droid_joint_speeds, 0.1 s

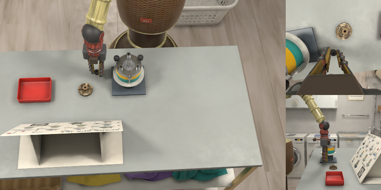R joints 18 21 36 87 0 35 -23, 577 -173 53, 1 0 -100, 9 -100 0, 22. Torso joints 260. Base. Camera 1419 79 1522, -46 -2 -89, -14 99 5

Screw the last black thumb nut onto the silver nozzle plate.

[-0.08, -0.29, -0.17, 0.08, 0.00, 0.38, 0.08, 0.91, 0.000, 0.000, 0.000, 0.00]
